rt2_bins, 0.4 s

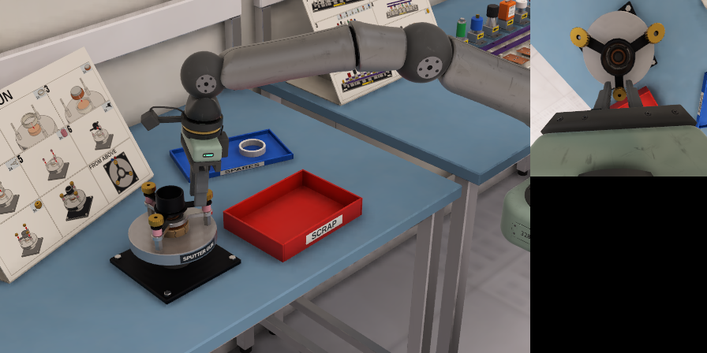R 654 -371 1001, 9 -5 -99, -46 -89 0, 26. Base. Camera 1445 669 1810, -58 -63 -51, -73 68 -2

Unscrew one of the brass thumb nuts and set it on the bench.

0 109 138 128 128 128 128 194 128 128 128
